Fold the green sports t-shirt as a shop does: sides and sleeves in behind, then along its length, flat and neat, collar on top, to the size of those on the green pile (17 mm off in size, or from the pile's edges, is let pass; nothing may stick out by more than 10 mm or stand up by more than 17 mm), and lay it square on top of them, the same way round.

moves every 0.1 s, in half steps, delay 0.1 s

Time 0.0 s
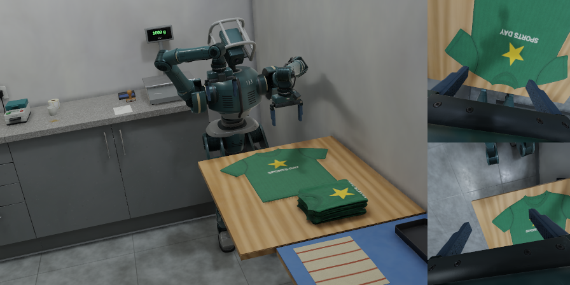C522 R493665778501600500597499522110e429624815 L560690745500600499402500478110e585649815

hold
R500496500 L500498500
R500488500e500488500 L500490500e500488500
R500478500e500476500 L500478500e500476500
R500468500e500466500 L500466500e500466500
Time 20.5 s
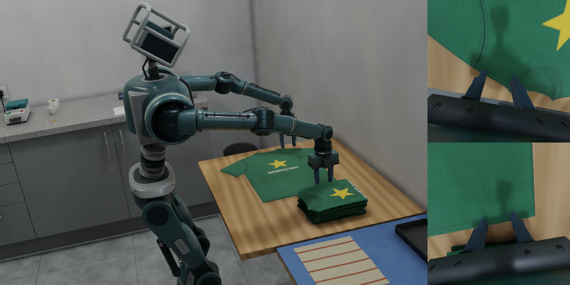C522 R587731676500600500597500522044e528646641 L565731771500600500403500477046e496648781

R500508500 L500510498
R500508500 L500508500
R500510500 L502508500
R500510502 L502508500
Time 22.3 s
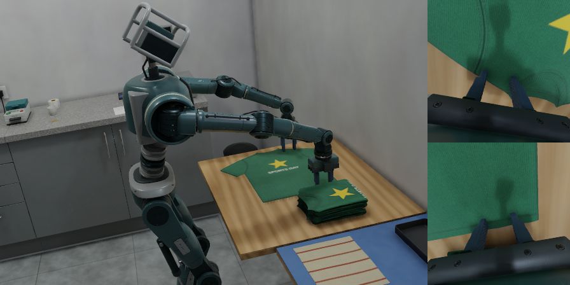C522 R587735676500600500597500522044e528649643 L566735770500600500403500477046e496652777

R500506500 L500506500502502500497
R500506500500502500495 L500506500500500500493
hold
R500508500 L500508500
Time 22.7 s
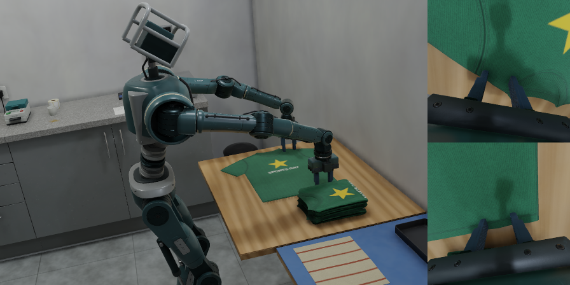C522 R587735676500600500598500522041e528649643 L566735770501600500402501478039e496652777

hold
R500508500500498500494 L500508500500500502495
hold
R500508498500500502494 L500508500500500500493
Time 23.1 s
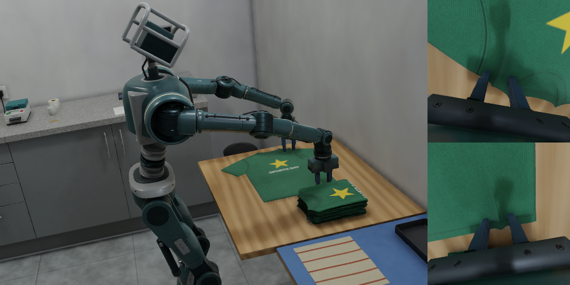C522 R587735676501600500598499522034e528649643 L566735770500600500402500478034e497652776

hold
R500508500500500500494 L500508500500500500495
hold
R500508498500500500495 L500508502500500500494
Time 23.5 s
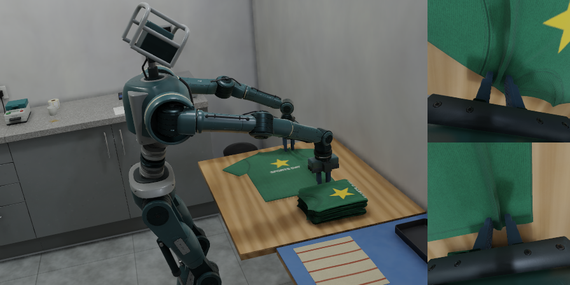C522 R587735676500600500598500522022e527649643 L566735770500600500402500478023e497652777

hold
R500506500500500502497
hold
R500508500500500500496 L498508502500500502494
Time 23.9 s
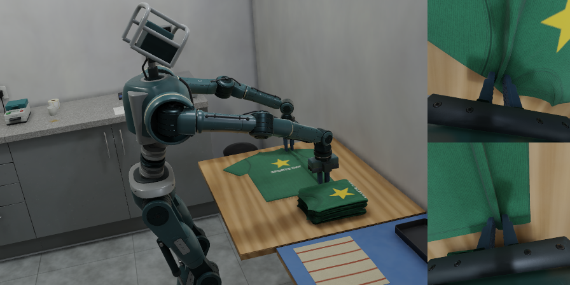C522 R587735676500600500598500522015e527649643 L566735770501600500402501478017e496652777

hold
R500508498498500500497 L500508500500500500496
hold
R498508500500500502497
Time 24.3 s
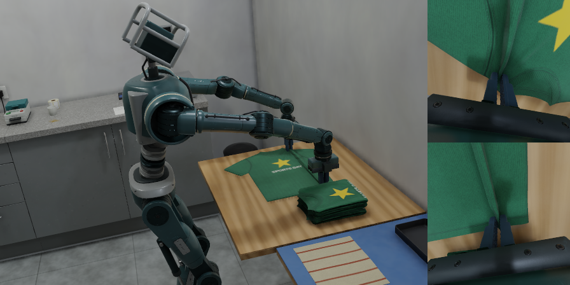C522 R587735676501600500598499522008e528649643 L566735770500600500402500478006e496652777

hold
L500510502502498500494
hold
L498508500500500502500
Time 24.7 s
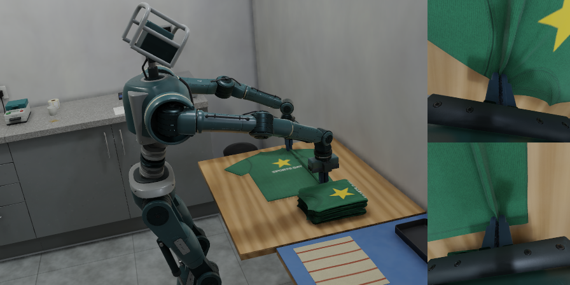C522 R587735676500600500598500522004e527649643 L566735770501600500403501478003e496652777

R500508500500500500490
hold
hold
hold
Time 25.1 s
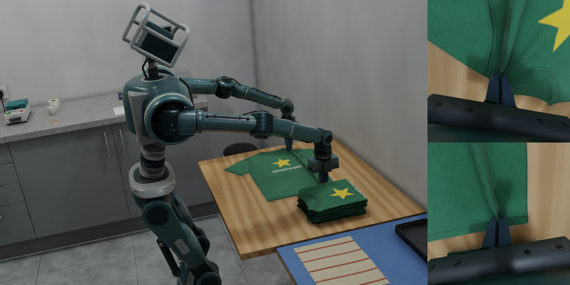C522 R587735676501600500598499522004e528649642 L566735770500600500402500478003e497652776

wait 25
R498506500 L498506500
R498502500 L500502500500500500500
R500496500 L500496502
R500488500 L500488502
R502478500 L500478500
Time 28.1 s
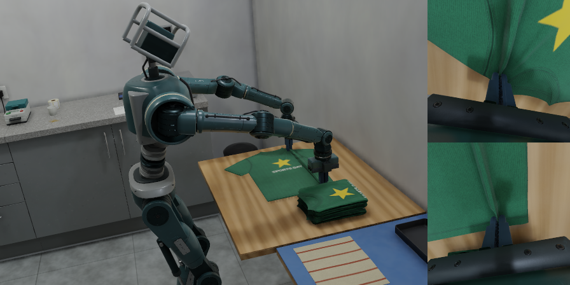C522 R587735676500600500598500522004e528649642 L566735770500600500402500478003e496652777

R502472500500500498500 L500472500500500498500
R502468500 L500470500
R502466500500500498500 L502466502500500498500
R502464500 L502464500
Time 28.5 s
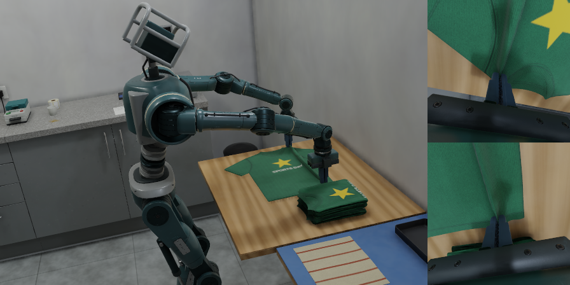C522 R587728676501600500598499522004e529643638 L566729770501600500402501478003e495646782

R502462500500500498500 L502462500500500498500
R504460500 L502460500
R504460500500500498500 L502458502502500498500
R502460502502500498500 L502460502502500498500e497468510
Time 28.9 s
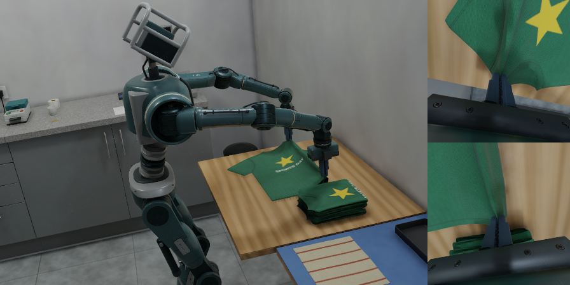C522 R588721676503600500598497522004e529638636 L567721770503600500402503478003e495642784

R502458500502500498500 L502460500500500496500
R504458500500500498500 L502460500
R502462502500500498500 L502460502500500498500
R504462502500500498500 L504462500
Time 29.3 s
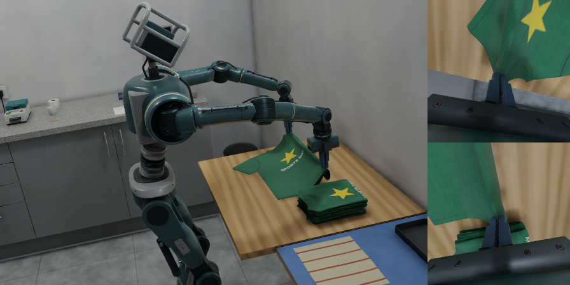C522 R588712676504600501597496522004e529632634 L567712770505600501403505478003e494636787

R504464500500500496500 L504464500502500498500
R504466500 L504464502502500496500
R504466500502500498500 L504464502
R506462502502500496500 L506464502500500496500
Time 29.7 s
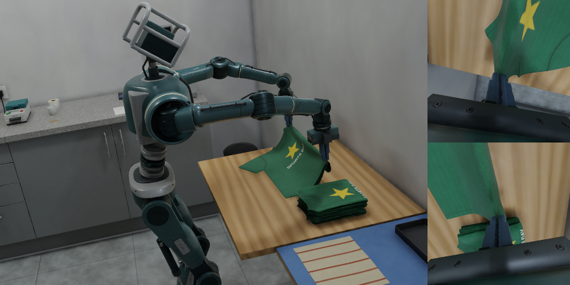C522 R589704677507600501597493522004e529627632 L568704771507600502403507478003e493632789

R508462502 L506462502e494474502
R510460501500500496500 L508460502502500496500
R510458503500500496500 L510458501502500496500
R512456503502500496500 L512458501502500496500
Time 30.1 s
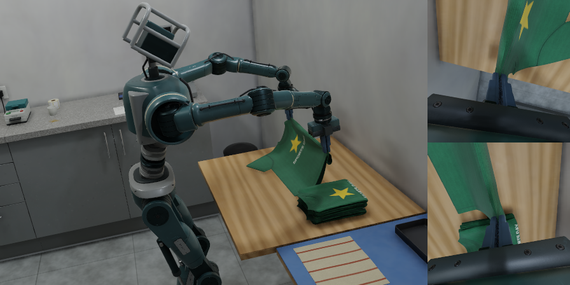C522 R590696677509600502597491522004e528623631 L569695771510600502403510478003e492627789

R512458503502500494500 L512456503502500494500
R514456501502500494500e496476502 L514456503502500494500
R514456501502500494500e496474506 L514456503502500494500
R514454503502500494500 L516454503502500494500
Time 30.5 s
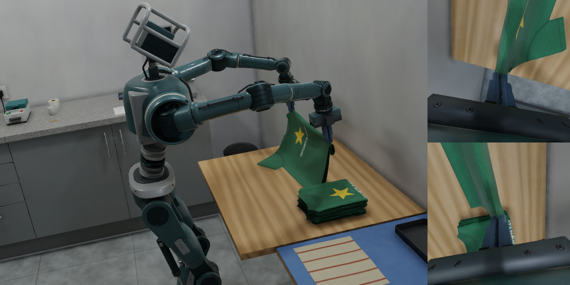C522 R593686678513599503597487522004e527619631 L572686772513599503403514478003e492623789

R514456503500500494500 L514454503502500494500
R516454503500500494500 L514456503502500494500
R516456505502500494500 L516456505502500494500
R516456505502500494500 L516456503500500494500
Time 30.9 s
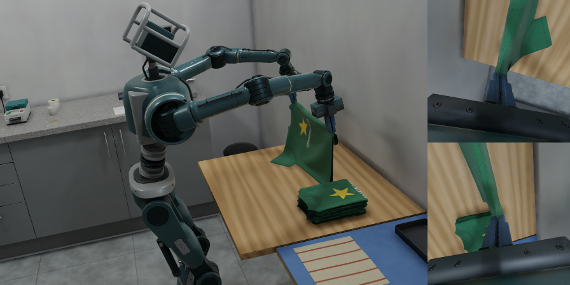C522 R596676678517598503596482522004e526615633 L575676772518598504404518478003e492619788

R516458503502500494500 L516456503502500494500e505480486
R514458503502500494500 L516458503502500494500e503476484
R514458503502500494500 L516460503502500494500e503484486
R516460503500500494500 L516460505502500494500e503488486
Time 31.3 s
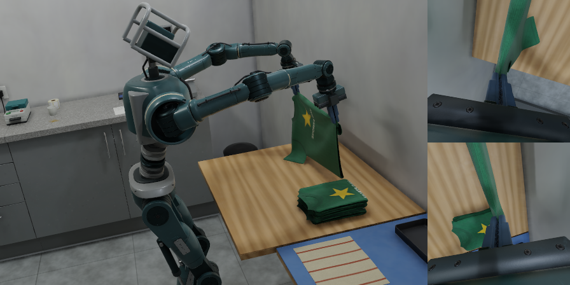C522 R600666679521598505595478522004e526612635 L578666773522597505405522479003e492615785

R514464503500500494500 L514464503502500494500
R514466503502500496500 L514466503
R514466503502500496500 L514466503502500496500
R512470503502500496500 L512470503502500496500
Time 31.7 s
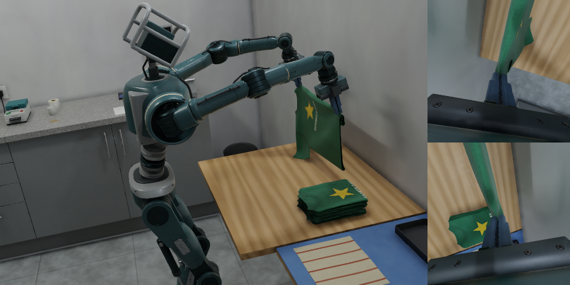C522 R603658680525597505594474521004e525610638 L582658774525597506406526479003e493613781

R510474501500500496500 L510474503502498496500
R510476501500500496500 L510476501500500496500
R510478501500500496500 L510478501500500496500
R508482502502500496500 L508482502
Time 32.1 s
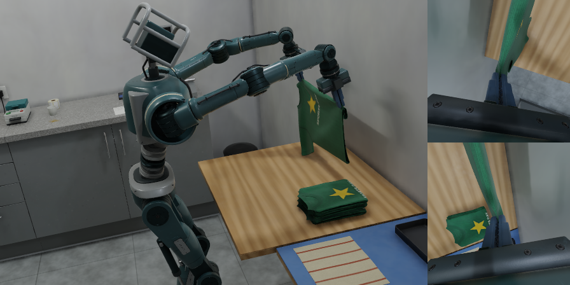C522 R605652680528596506594472521004e525609642 L584652774528596506407529479003e494612778

R506486502 L506486502502500498500
R504492500500500498500 L504492502
R502496502 L502494502500500498500
hold
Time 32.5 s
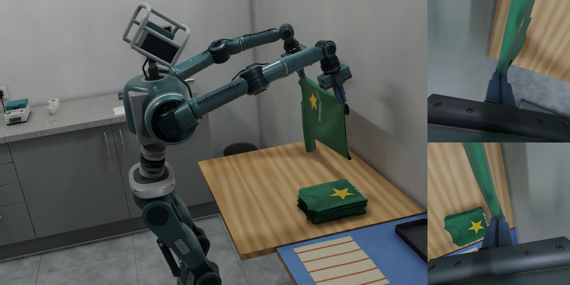C522 R606649681529595507593470521004e524609643 L585649775529595507407530479003e495611775

hold
hold
hold
hold
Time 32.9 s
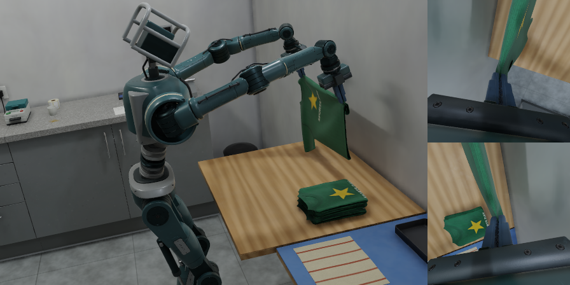C522 R607649681530595506593470521004e524609644 L585649775530595506407531479003e495611775

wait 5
R498500498 L500502500
R496502498 L498502498
R494504498 L494504498
R492506498 L490504499
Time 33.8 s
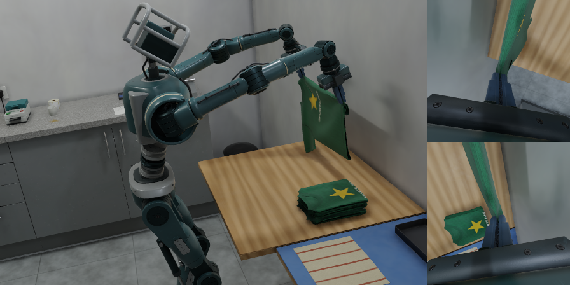C522 R606649681530595506593470521004e524608643 L585649774530595507407530479003e495611776

R488506497 L486508499
R486508497 L484508497
R484510495 L482510495
R480512495 L482512495
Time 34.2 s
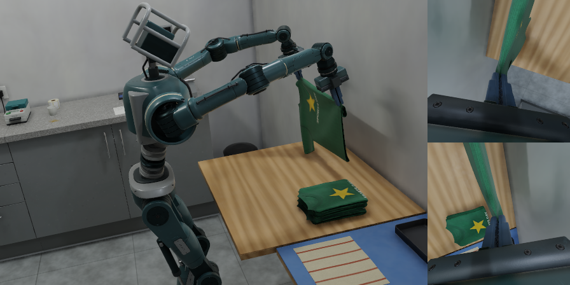C522 R603651680530595506593470521004e524606636 L581651774530595507407531479003e491610783

R478514495 L480516495e481490527
R478514495502500500500 L478516495
R478514495 L476514495
R476516493 L476516493
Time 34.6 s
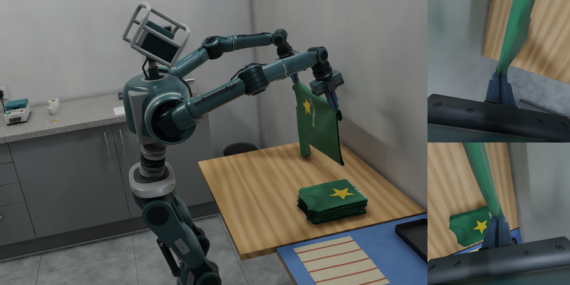C522 R598654679530595507593469521004e523605630 L577654773530595507407531479003e489608787

R476516493 L476516493
R476516495 L476516495
R476518495 L476518495
R476522493 L474522493
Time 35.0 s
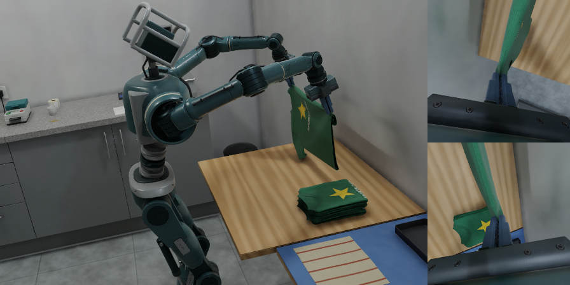C522 R593658678530595507593469521004e521604624 L572658772530595507407531479003e485608793

R472526494 L472524494
R470528494 L470526494
R468528492e489494475 L468530492
R466532492 L466534492
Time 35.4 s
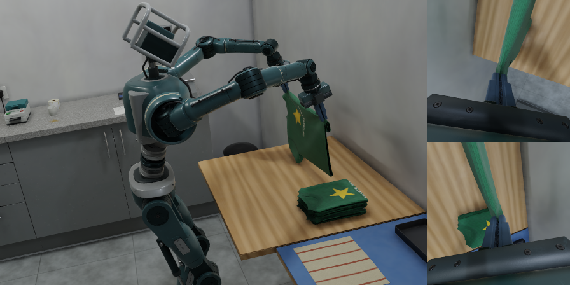C522 R587664676530595507593470521004e520604618 L566663770530595507407531479003e481609798

R462536492 L464536492e479500521
R462538492 L461538490
R462538492 L459538490
R461538490 L460540492
